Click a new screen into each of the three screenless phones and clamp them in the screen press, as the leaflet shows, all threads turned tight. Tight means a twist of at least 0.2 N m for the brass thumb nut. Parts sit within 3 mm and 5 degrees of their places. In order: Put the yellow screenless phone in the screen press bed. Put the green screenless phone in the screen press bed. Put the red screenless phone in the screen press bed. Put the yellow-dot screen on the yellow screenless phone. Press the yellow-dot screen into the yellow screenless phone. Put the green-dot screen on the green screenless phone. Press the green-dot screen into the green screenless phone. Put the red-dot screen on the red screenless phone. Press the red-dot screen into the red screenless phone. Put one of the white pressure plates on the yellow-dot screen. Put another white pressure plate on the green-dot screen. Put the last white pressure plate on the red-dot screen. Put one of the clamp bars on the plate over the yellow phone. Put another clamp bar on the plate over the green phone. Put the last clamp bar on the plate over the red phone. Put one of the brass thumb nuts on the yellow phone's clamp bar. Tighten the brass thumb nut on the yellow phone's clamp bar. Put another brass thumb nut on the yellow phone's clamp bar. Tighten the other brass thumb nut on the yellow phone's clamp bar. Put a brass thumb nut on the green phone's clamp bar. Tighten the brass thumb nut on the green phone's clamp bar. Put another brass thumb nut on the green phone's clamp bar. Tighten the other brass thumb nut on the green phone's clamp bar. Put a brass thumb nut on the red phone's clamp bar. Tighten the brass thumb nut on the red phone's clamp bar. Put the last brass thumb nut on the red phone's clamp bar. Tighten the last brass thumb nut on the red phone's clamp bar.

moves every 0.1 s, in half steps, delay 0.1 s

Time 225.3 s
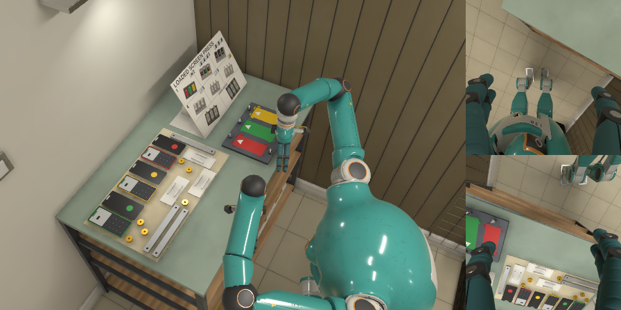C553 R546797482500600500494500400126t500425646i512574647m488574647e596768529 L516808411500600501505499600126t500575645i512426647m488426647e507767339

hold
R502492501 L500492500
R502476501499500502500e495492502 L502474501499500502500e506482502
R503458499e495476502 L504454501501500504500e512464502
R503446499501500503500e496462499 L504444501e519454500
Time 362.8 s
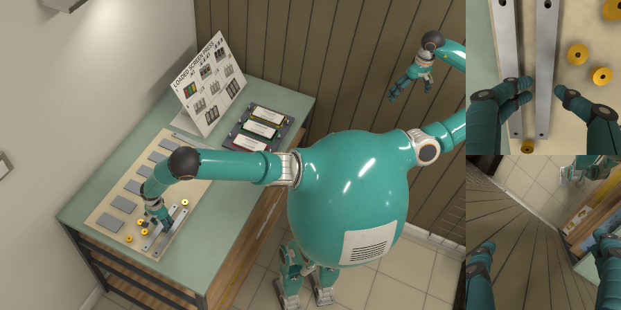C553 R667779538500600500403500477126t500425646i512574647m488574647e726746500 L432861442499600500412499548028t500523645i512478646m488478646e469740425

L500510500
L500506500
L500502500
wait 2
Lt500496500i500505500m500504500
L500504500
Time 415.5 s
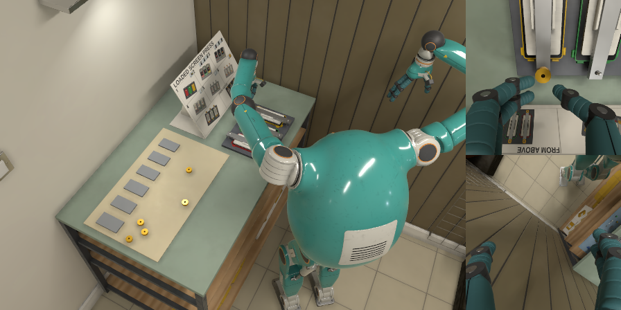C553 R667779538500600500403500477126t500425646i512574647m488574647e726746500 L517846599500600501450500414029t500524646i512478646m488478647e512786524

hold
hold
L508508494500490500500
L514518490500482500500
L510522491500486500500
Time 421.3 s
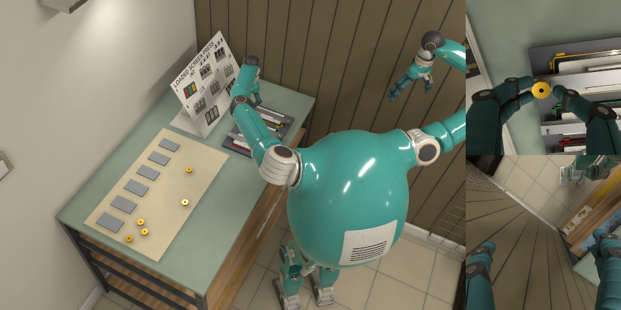C553 R668779538500600500403500477126t500425646i512574647m488574647e726746500 L520853598500600501591500458025t500521645i512480646m488480646e511787524

L499500502500384500500t500501500i500499500
L499498504500384500500i500499500m500499500
L499500504500386500500
L499500502500386500500
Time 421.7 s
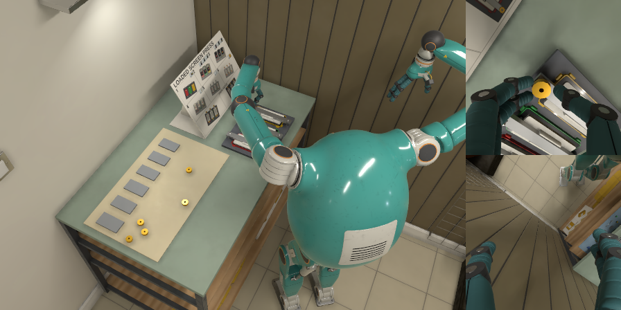C553 R667779538500600500403500477126t500425646i512574647m488574647e726746500 L520853598500600501591500542027t500522645i512478646m488479646e512787524

L497500501500384500500t500501500
L497500501500386500500
L497500501500386500500e504508499
L498500499500386500500
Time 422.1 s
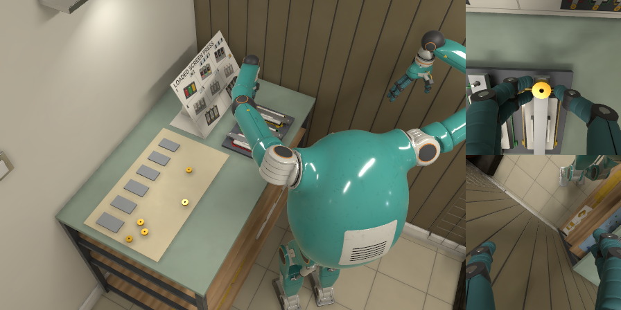C553 R667779538500600500403500477126t500425646i512574647m488574647e726746500 L520853599500600501527499596028t500523645i512478646m488478646e512787524

L498500499500386500500
L498500499500386500500
L498500499501386498500
L499500497501386498500
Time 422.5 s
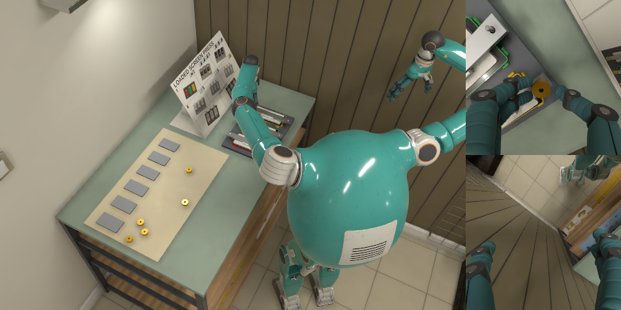C553 R668779538500600500403500477126t500425646i512574647m488574647e726746500 L519853598500600501445499583028t500523645i512478646m488478646e512788524

L499500497498386499500
L499500497498386499500
L500498500500386500500
L499500497500386500500
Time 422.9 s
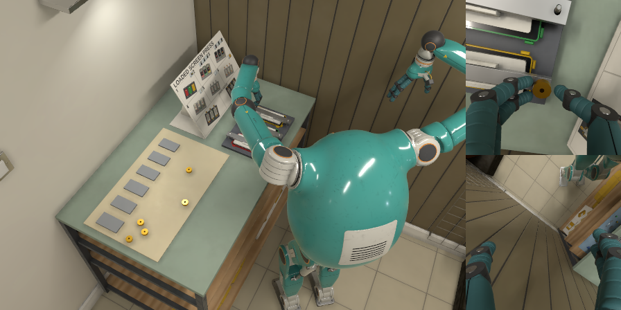C553 R668779538500600500403500477126t500425646i512574647m488574647e726746500 L519853598500600501401500513028t500523645i512478646m488478646e511789523

L501500498500384500500
L501500498500384500500
L503500499500394500500
L501500498501414498500
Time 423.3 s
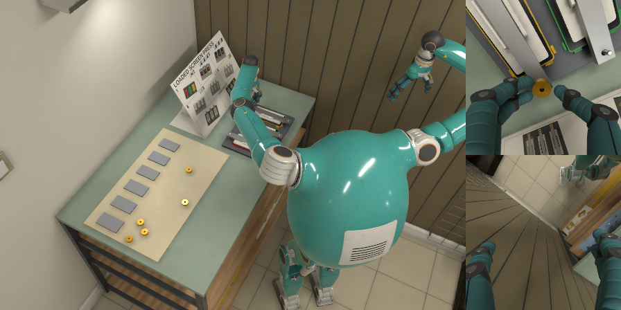C553 R667779538500600500403500477126t500425646i512574647m488574647e726746500 L519853598499600501426500433028t500523645i512478646m488478646e511790523

L501500498501442498500
L500500500500472500500
hold
hold
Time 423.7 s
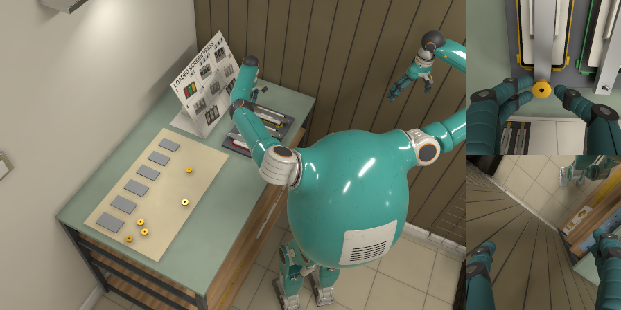C553 R667779538500600500403500477126t500425646i512574647m488574647e726746500 L519853597500600501454501411028t500523645i512478646m488478646e510790523

hold
L498500499500506500500t500497500i500505500m500504500
L498500499500516500500
L500500500500542500500t500497500m500504500
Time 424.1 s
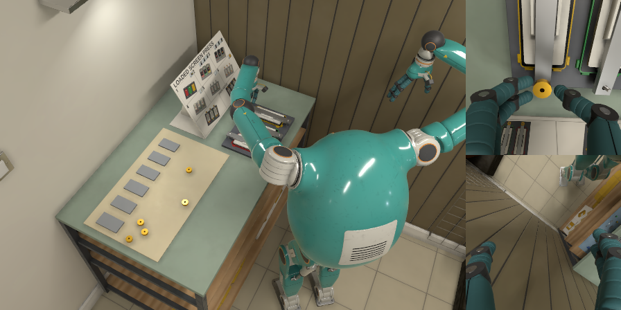C553 R667779538500600500403500477126t500425646i512574647m488574647e726746500 L519853597500600501451501413025t500522645i512480646m488480646e510790523

L500500500500570500500t500497501i500500501m500504500e506502500
L499500502500592500500t500497501i500499500m500504500
L499500502500606500500t500496500m500504500
L500502500499612502500m500499500
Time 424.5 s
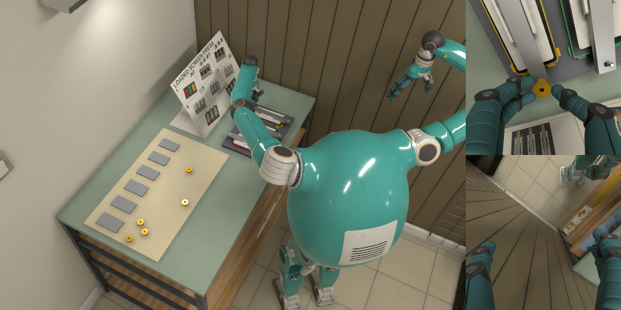C553 R667779538500600500403500477126t500425646i512574647m488574647e726746499 L519853598500600501412501452019t500519646i512481647m488484647e512789523

L500500500499616502500t500492497i500508498m500506498
L502500501500616500500t500484493i500515495m500513495
L502502501500614500500t500478489i500519493m500519492
L502500501500614500500t500478489
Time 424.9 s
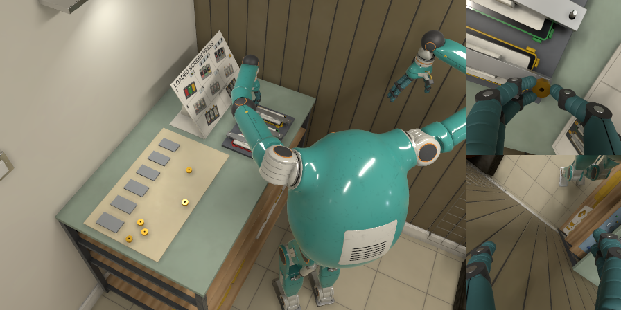C553 R667779538500600500403500477126t500425646i512574647m488574647e726746499 L519853598500600501406500535015t500517645i512484646m488485646e512788524

L502500501500614500500
L502500501500616500500
L502500501502616501500
L502500501502614501500
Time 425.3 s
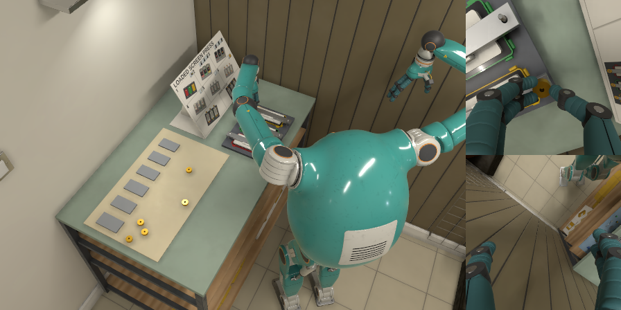C553 R667779538500600500403500477126t500425646i512574647m488574647e726746499 L520853598500600500466500594014t500516645i512485646m488486646e513787524

L502500501500614500500
L502500501500614500500
L503500499502614501500
L503500499502614501500
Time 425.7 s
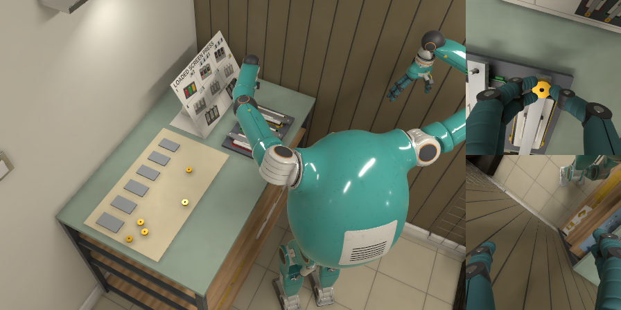C553 R668779538500600500403500477126t500425646i512574647m488574647e726746499 L520853598500600500549500587014t500516645i512484646m488486646e513787524

L503500499500614500500
L501500498500616500500
L501500498500616500500
L501500498500616500500e492506497
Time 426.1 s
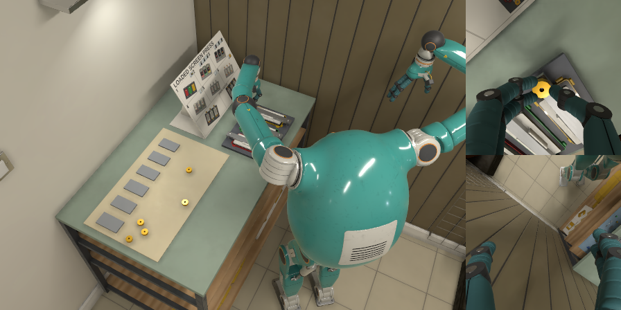C553 R667779538500600500403500477126t500425646i512574647m488574647e726746499 L520853598500600501598500519014t500516645i512485646m488486646e512786524

L501500498500614500500
L501500498501614498500
L501500498501614498500
L501500498500614500500
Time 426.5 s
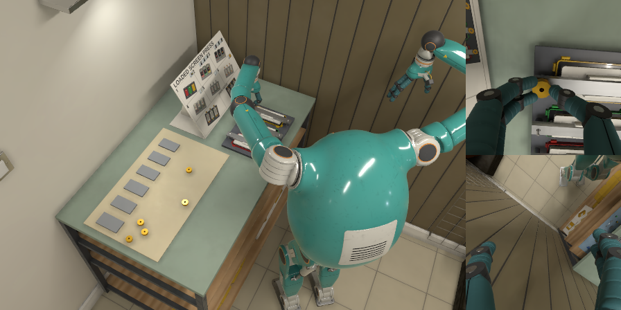C553 R667779538500600500403500477126t500425646i512574647m488574647e726746500 L520853597500600501579501438014t500516645i512484646m488485646e510787523

L500500500500610500500
L500500500500596500500
L501500498500576500500
L501500498500544500500
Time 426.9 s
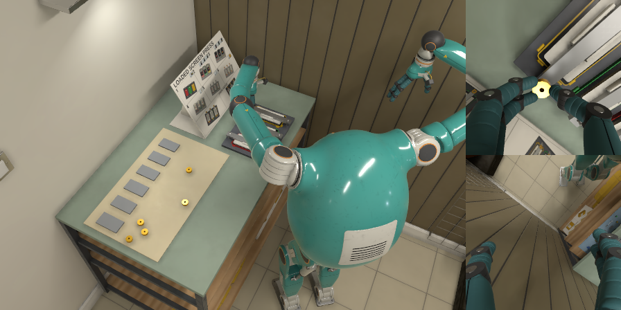C553 R667779538500600500403500477126t500425646i512574647m488574647e726746500 L519853597500600501514501401014t500516645i512484646m488485646e509786523

hold
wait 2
L500500500500500500500
hold
hold
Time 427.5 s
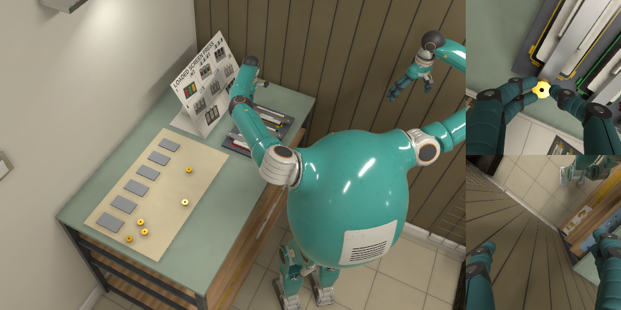C553 R667779538500600500403500477126t500425646i512574647m488574647e726746500 L519853597500600501501501400014t500516645i512485646m488486646e509786523

hold
L500500500500500500500
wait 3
Lt500485494i500512496m500512496
L502500501500496500500t500495499i500504499m500504499
L503500499498486499500t500501500i500499500m500499500
L503500499498458499500t500502500i500498500m500498500
L504500499498430499500t500503500i500497500m500497500
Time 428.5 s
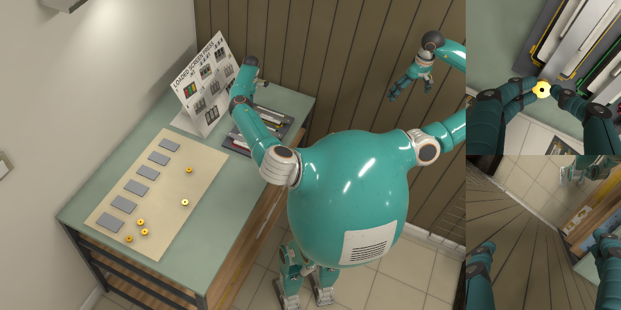C553 R667779538500600500403500477126t500425646i512574647m488574647e726746500 L520853597500600501510501401017t500518645i512483646m488483646e510786523

L502500501500406500500t500503500i500496500
L502500501500392500500m500499499
L502500501500388500500
L501500503500386500500
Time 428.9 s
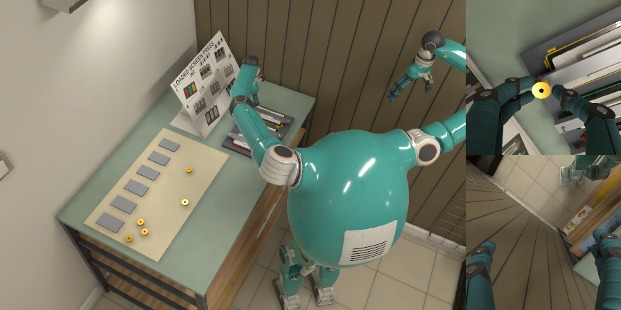C553 R667779538500600500403500477126t500425646i512574647m488574647e726746500 L520853597500600501573501432024t500521645i512479646m488480646e510786523

L501500503500384500500
L501500503500386500500t500501500m500499501
L499500502500386500500m500498501
L499500502500386500500
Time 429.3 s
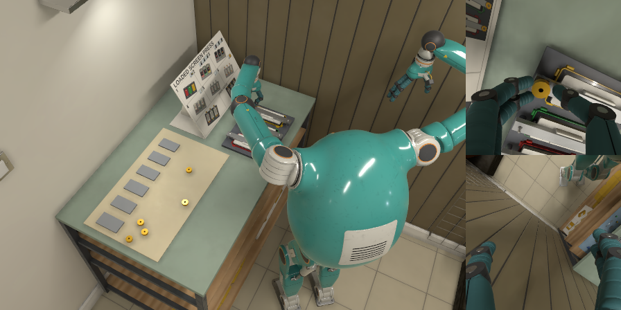C553 R667779538500600500403500477126t500425646i512574647m488574647e726746500 L520853598500600501599500511025t500521645i512479647m488480646e511787524

L499500502500384500500t500501500i500499500
L499500504500384500500t500501500
L497500503500386500500t500501500
L497500501501386498500
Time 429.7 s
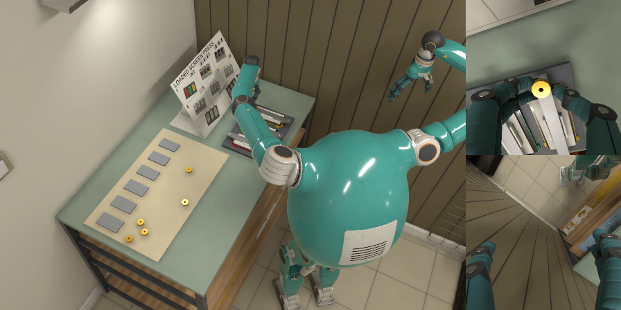C553 R668779538500600500403500477126t500425646i512574647m488574647e726746500 L520853599499600501555500583027t500522645i512478647m488479647e513787524

L498500499501386498500m500499500
L498500499498384499500
L498500499498384499500
L498500499500386500500e499510497
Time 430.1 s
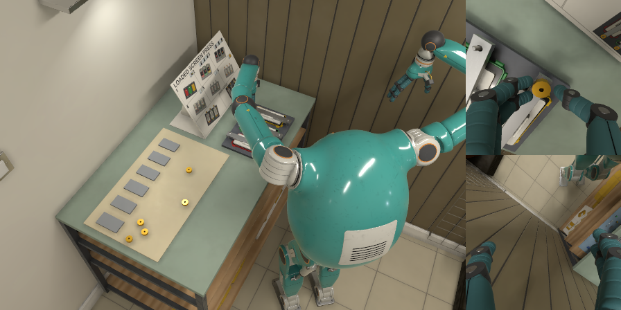C553 R667779538500600500403500477126t500425646i512574647m488574647e726746500 L520853599500600501473499596028t500523645i512478647m488478647e513787524

L496500499500386500500
L499500497500386500500
L499500497500384500500
L499500497500384500500
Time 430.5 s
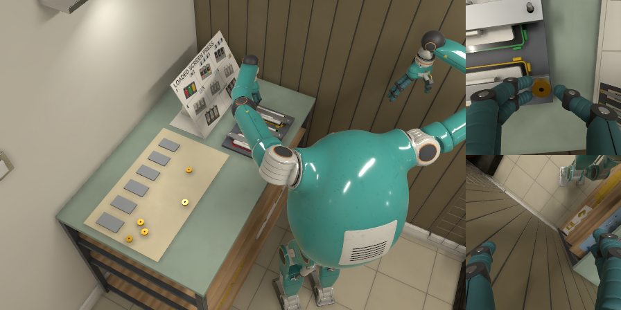C553 R667779538500600500403500477126t500425646i512574647m488574647e726746499 L519853598500600501409499542028t500523645i512478647m488478647e511788524

L501500498498386499500
L501500498498384499500
L501500498500384500500
L501500498500388500500
